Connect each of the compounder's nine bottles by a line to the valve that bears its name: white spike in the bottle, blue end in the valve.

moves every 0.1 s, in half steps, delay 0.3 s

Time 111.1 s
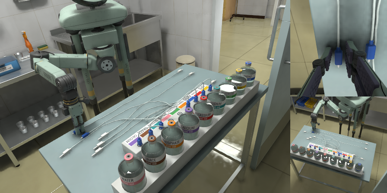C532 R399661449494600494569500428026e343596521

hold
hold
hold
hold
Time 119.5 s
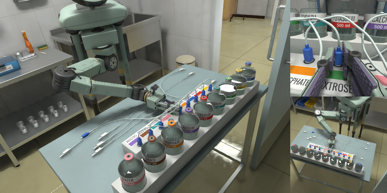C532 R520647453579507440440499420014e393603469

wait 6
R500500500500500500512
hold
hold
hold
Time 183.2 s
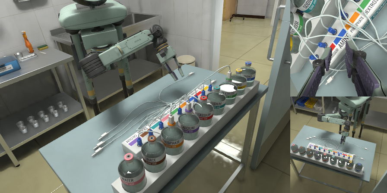C532 R528626497540580456413548508026e431590467

R537528603530522510500
R537528603530522510500e592508538
R537530603527524509500e587510541
R537532600527524509500e581514543
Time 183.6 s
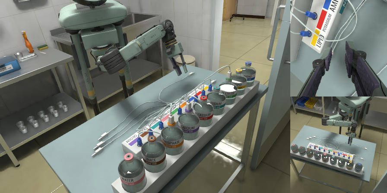C532 R537632522527592472413536535026e459589474

R537534600527526509500e575516545
R537534598526526510500e567508547
R535536594524526512500e565516548
R532534584522524509500e553522540
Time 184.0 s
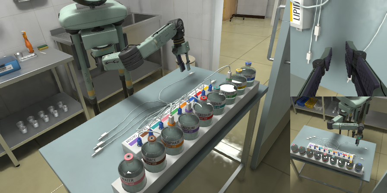C532 R543638542517597486419522554026e473591481

R527532568518520507500
R518528547514516505500
R512524529511510504500
R505514514508506501500
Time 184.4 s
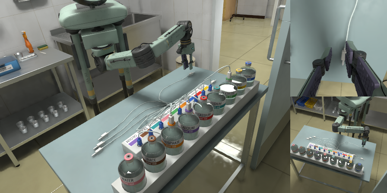C532 R550645560508600499429506570026e487594491

hold
hold
R502500499
R502504499
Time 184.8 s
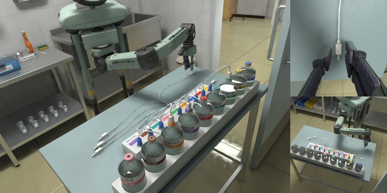C532 R553649566506600506434499575026e491599494

R503524500499498498500
R504546502
R504550502
R504542502498500501500e503510500
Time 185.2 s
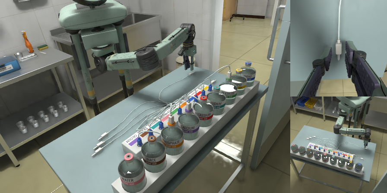C532 R553651566506600505434500575026e491600494

R501526502e505506504
R501514502e499502498
Re498502497
R500502500
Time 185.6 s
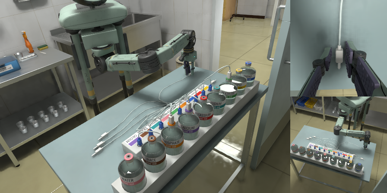C532 R554660566506600505434500575026e492603494

R500500500500500500474
hold
hold
hold
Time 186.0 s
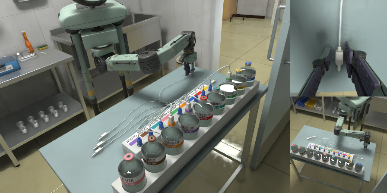C532 R554661567506600505434500575026e492604494

hold
hold
hold
hold
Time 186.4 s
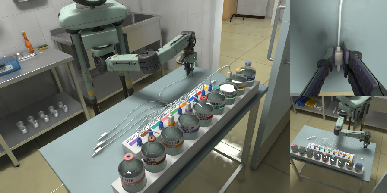C532 R554661567506600505434500575015e492604494

hold
hold
R496480485496496498500
R491458469491492495500
R484444444487490493500
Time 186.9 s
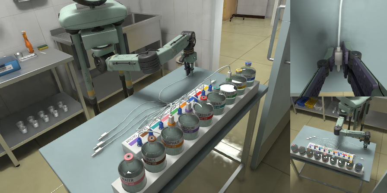C532 R554661567506600505434500575014e492604494

R479444420483490491500
R474446407483488488500e435458454
R471450404484488489500e426460453
R470454405483490491500
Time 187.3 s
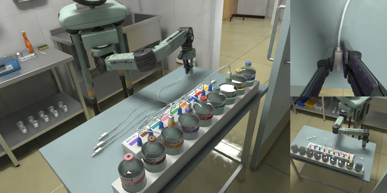C532 R551652558510599498430509571014e488599491

R470456405483490491500
R467458402483490491500
R464460401482492493500e418480465
R463460402482492493500e417480471
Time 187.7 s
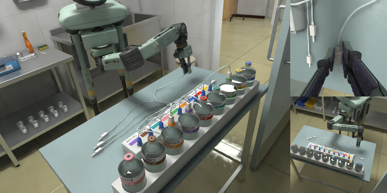C532 R545642537520597487426523563014e473592481

R462460405481492495500e418484475
R460462405481492495500e416488479
R458464403479494496500
R457464405479494496500
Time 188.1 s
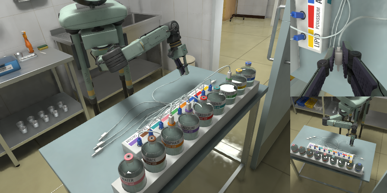C532 R537632514527593475423536553014e451587472

R455464403479494499500
R454466404477494500500
R452468405476496501500e422492500
R452468405477496503500e422492504
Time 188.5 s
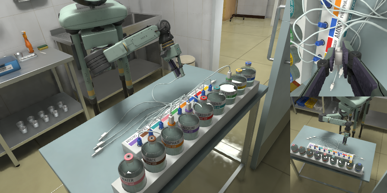C532 R529625496531588465422545544014e437587469

R452468408475496504500e429494507
R451472407475496507500e431498508
R448472403473496508500e433498511
R448472403472496509500e435498514
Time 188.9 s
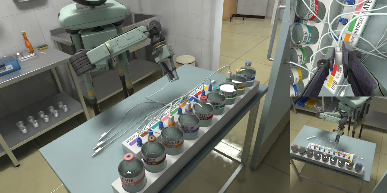C532 R519618476532582452420551533014e420586468

R448474406472498509500e439496516
R447476405471498512500
R450476405471496512500
R449478401470496513500e453522508
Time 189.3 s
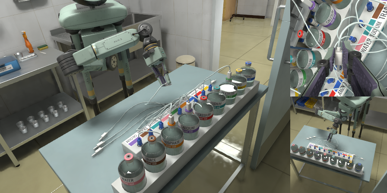C532 R508612455529572438416551520014e406586470

R451480401468496514500e460536501
R454482401469496516500
R454482401469496516500
R455484399469494516500
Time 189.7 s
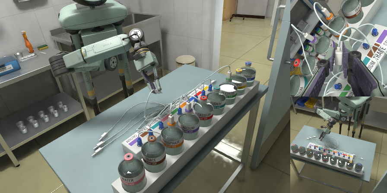C532 R495606432525558423411545505014e392590473

R457488399469494516500
R462488395469492516500
R465490396469492516500e475512510
R465492393469490516500
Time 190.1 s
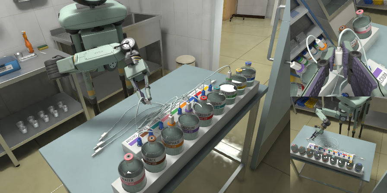C532 R487603413522545413406535495014e386592475

R469494398471488518500
R472498395472488516500
R475500396474488515500
R480506405475486514500
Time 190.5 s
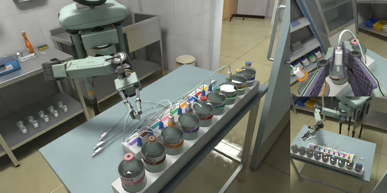C532 R479601390523528407404520483014e381595477

R485510425479486511500
R491514446483488508500
R497516467490492503500
R501512484494496499500
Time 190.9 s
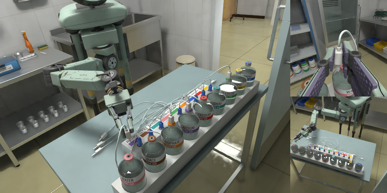C532 R474602369529514405404505472014e380601475

R502504496497498500500
hold
hold
hold
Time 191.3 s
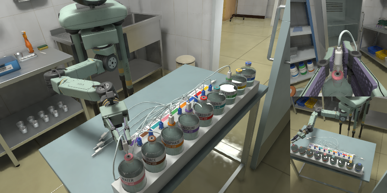C532 R473604363533508406406500467014e380607474

R502506499
R503510500
R503512500
R500510500
R500510500
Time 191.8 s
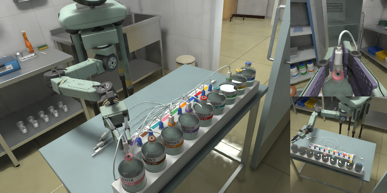C532 R473605363533508406406500467014e380607474

R500512500
R500512500
R500512500
R500512500
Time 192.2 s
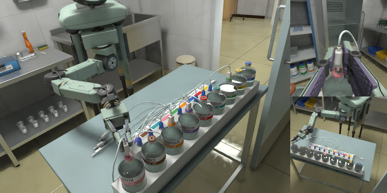C532 R474607363533508406406500467014e380609474

R500514500
R500516500
R501516502
R501514502
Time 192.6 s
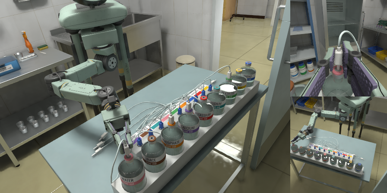C532 R473609363533507406406499467014e380611474

R502518499
R502522499
R502524499
R502528499
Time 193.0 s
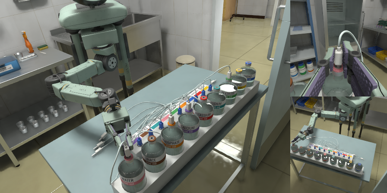C532 R473610363533506406406499467014e380613474

R502524499
R502526499
R502532499
R502536499
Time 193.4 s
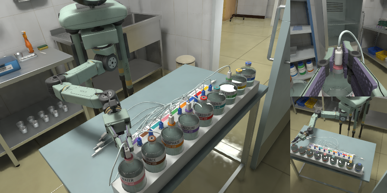C532 R473612363533506406406499467014e380614473

R500540497
R500544497
R502506496501500502500
R502506496503500500500
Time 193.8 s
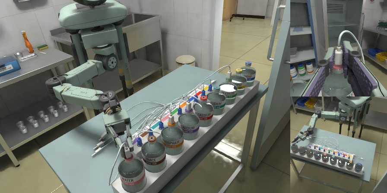C532 R473612363533504406406499467014e380616473

hold
hold
hold
hold
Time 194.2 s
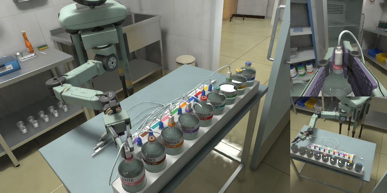C532 R474612363533504406406498467014e380616473

R500502497
R500498497
hold
hold
hold
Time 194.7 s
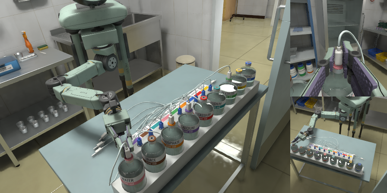C532 R474612363533504406406499467014e380616473

R500498500500500500512
hold
hold
hold
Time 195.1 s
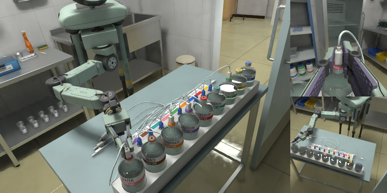C532 R474612363533505406406499467014e380615473

hold
hold
R498500507
R493500518
R491500525496498501500
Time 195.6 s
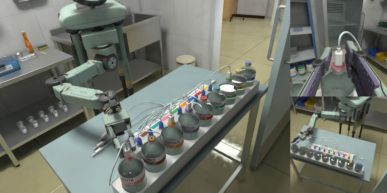C532 R474612363533505406406499467026e380615473

R491498525488494501500
R491500522481488502500
R487500523474482505500
R485500527471478508500
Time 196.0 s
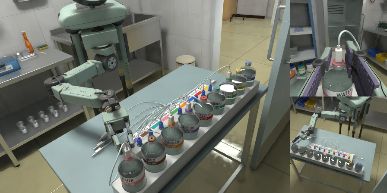C532 R472612367534503406406498466026e377616475

R482502529472474509500
R482504532473472511500
R479502531474472512500
R477502533478470514500
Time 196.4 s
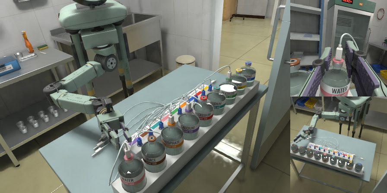C532 R469612373549486414413484453026e369630482

R476504534483470518500
R475504537486470521500
R475502537489470521500
R475502537493468523500
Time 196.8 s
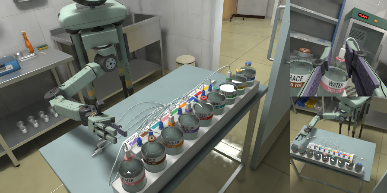C532 R464612380568480429427467440026e363640489

R477502538494470525500
R475504540496472528500
R475506540500474530500
R477506538503474530500
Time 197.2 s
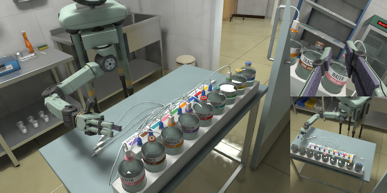C532 R460613387582487445446454430026e359638493

R478506540503476530500
R477508538503478530500
R477510538504478532500e493426510
R479510539506480534500e499422506
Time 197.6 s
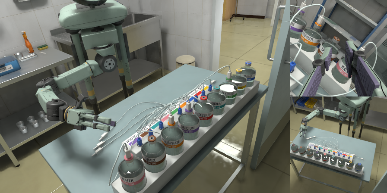C532 R454614396592506462471445422026e354627496

R482512539507482535500
R479514539505482536500
R478514537505484536500
R479518539505484536500
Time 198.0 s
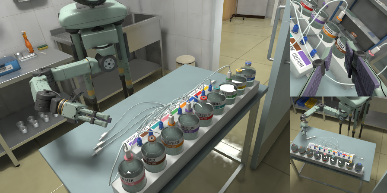C532 R450616404593529476496443418026e352613498

R482518539505484536500
R484520538505486536500
R484522538504486538500
R484524538504488538500e514462502
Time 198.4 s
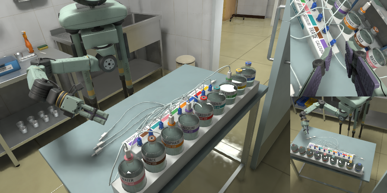C532 R445620412584553488520449417026e354599500

R485524537504488538500e510484497
R487528535501488537500e506496495
R487530535499488538500e507498492
R490532536499490538500e510492493
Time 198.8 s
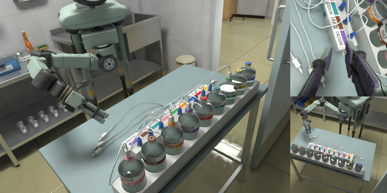C532 R441625421565576498543461419026e357589501

R490534536498490537500e508498491
R490538536497490538500e507506487
R490540533497490538500e510500487
R493544530495490536500e511504484
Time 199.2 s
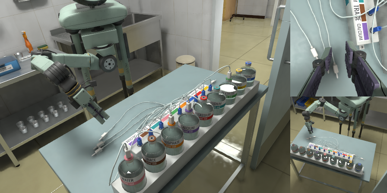C532 R439631428544590501557472422026e358588500

R495548529494490538500e512504483
R494544525493490533500e513510480
R496540521493490530500e515506481
R497534512494492525500e515500483
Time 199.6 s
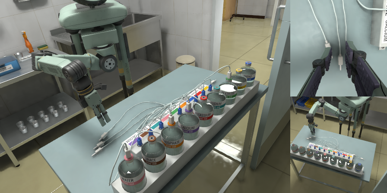C532 R437640435519598499567486427026e360589497

R499526506496496518500e516490488
R500514503499498511500e512488493
Re505496496
hold
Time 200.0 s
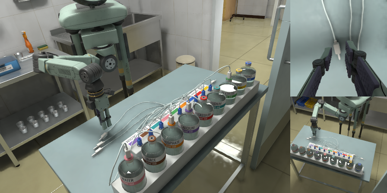C532 R436649438497600495574498432026e363589493

hold
hold
R498512501500488500500
R496522501498476501500
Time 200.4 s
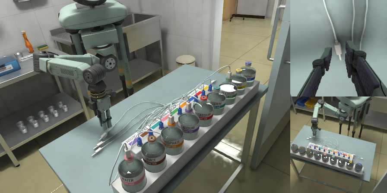C532 R436649438495600494574500433026e364589492

R494530499498472501500
R494534499500476500500
R496538498500486500500
R496534498500494500500
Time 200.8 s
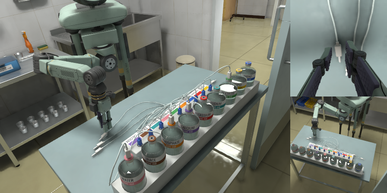C532 R435652439495600493581500441026e363591493

R499524498
R499516498
R500508500
hold
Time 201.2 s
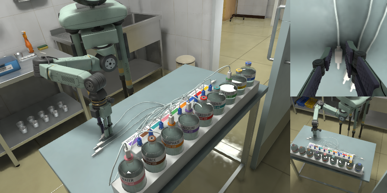C532 R434660438496600493586500449026e362595492

R500500500500500500474
hold
hold
hold
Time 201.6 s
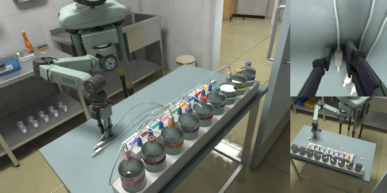C532 R434661438496600493586500449026e361596492

hold
hold
hold
hold
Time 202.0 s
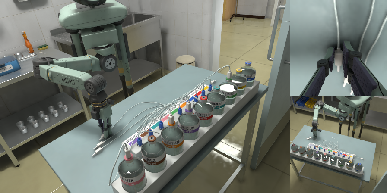C532 R434661438496600493586500449014e361596492

hold
hold
R504476505505498494500
R510448513511496484500
R522424529516494478500
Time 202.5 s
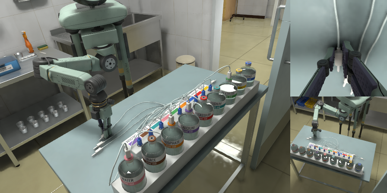C532 R434661438496600493586500449014e361596492

R534416544520490474500
R547416555524488472500
R558422562527488469500
R567428564528490471500
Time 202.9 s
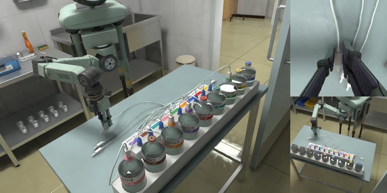C532 R439647444510599503588492453014e359596494

R573434565528490471500
R580440565528492471500e519514475
R583446562528494471500e520516474
R589448560528498471500e524524469
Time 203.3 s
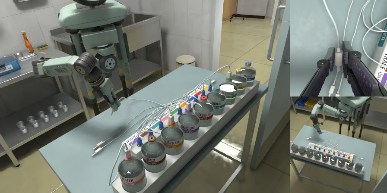C532 R450633455527594520589483457014e360597493

R592452558530500470500e527530466
R594456554530500470500e532530466
R596458550530502470500e532536466
R600460544531504471500e538534463
